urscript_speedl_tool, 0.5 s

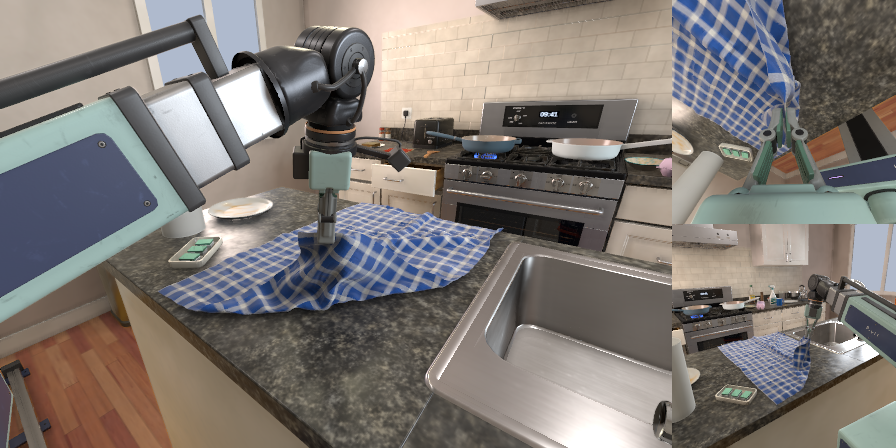R -21 184 432, -9 98 17, 5 18 -98, 3. Base. Camera 1232, -1 37 93, 100 3 0

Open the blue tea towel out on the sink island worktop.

speedl(in_tool([0.017, 0.172, 0.004, 0.14, -0.14, -0.69]), a=5)
rq_move(241)
set_base([0.000, 0.000, 0.000])
